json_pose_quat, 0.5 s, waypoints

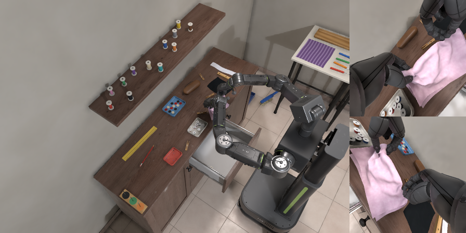R 628 -152 309, -2 -1 -100, 94 34 -2, 0, tips 14 40 101, 20 48 105, 5 46 103, -9 36 47, -18 35 43. L 637 -22 307, -2 0 -100, -97 25 2, 0, tips 13 -37 102, 19 -48 105, 5 -48 104, -8 -36 47, -18 -35 43. Base. Camera 69 959 1903, 38 -41 -83, -80 -60 -7
{"right": {"position": [0.628, -0.152, 0.309], "rotation": [0.005, -0.575, -0.818, 0.010], "gripper": 0.000, "thumb": [0.014, 0.040, 0.101], "index": [0.020, 0.048, 0.105], "middle": [0.005, 0.046, 0.103], "ring": [-0.009, 0.036, 0.047], "little": [-0.018, 0.035, 0.043]}, "left": {"position": [0.637, -0.022, 0.307], "rotation": [0.009, 0.611, -0.791, -0.008], "gripper": 0.000, "thumb": [0.013, -0.037, 0.102], "index": [0.019, -0.048, 0.105], "middle": [0.005, -0.048, 0.104], "ring": [-0.008, -0.036, 0.047], "little": [-0.018, -0.035, 0.043]}, "base": [0.000, 0.000, 0.000]}

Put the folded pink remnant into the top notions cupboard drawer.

{"right": {"position": [0.556, -0.061, 0.353], "rotation": [0.006, -0.564, -0.825, 0.015], "thumb": [0.014, 0.048, 0.098], "index": [0.019, 0.042, 0.102], "middle": [0.005, 0.041, 0.101], "ring": [-0.009, 0.036, 0.046]}, "left": {"position": [0.558, 0.074, 0.352], "rotation": [0.007, 0.570, -0.822, -0.008], "thumb": [0.014, -0.047, 0.098], "index": [0.018, -0.041, 0.102], "middle": [0.004, -0.043, 0.102], "ring": [-0.009, -0.036, 0.047], "little": [-0.018, -0.034, 0.043]}}
